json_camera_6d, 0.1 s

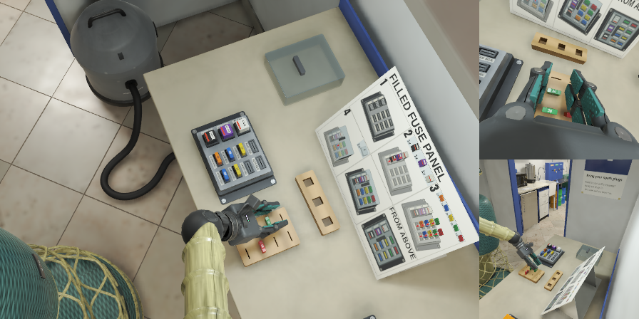R 77 139 1247, 67 -3 74, 39 87 -31, 36. Camera 1297, 2 -34 -94
{"arm": {"position": [0.077, 0.139, 1.247], "rotation": [0.635, -0.497, -0.592, 0.389, 0.867, -0.311], "gripper": 0.036}}

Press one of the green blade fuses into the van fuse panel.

{"arm": {"position": [0.078, 0.139, 1.247], "rotation": [0.635, -0.496, -0.592, 0.387, 0.868, -0.312], "gripper": 0.036}}
